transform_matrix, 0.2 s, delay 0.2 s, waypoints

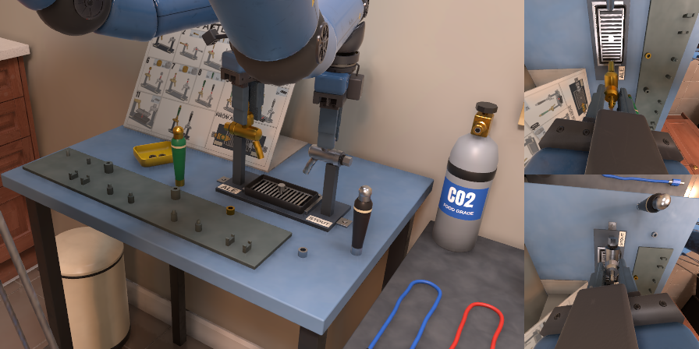R 642 -90 999, 0 0 -100, -97 -25 0, 27. L 642 79 999, 0 0 -100, -98 20 0, 26. Base. Camera -143 -435 1360, 76 46 -46, 54 -84 4
right matrix: 0.250 -0.968 -0.003 0.642 -0.968 -0.250 0.002 -0.090 -0.003 0.003 -1.000 0.999; gripper: 0.027
left matrix: -0.200 -0.980 -0.002 0.642 -0.980 0.200 0.004 0.079 -0.003 0.003 -1.000 0.999; gripper: 0.026
base: 0.000 0.000 0.000

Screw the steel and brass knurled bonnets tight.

right matrix: -0.616 -0.788 0.001 0.642 -0.788 0.616 0.004 -0.089 -0.004 0.002 -1.000 1.000; gripper: 0.000
left matrix: -0.901 -0.434 -0.004 0.641 -0.434 0.901 0.001 0.080 0.003 0.003 -1.000 1.000; gripper: 0.000
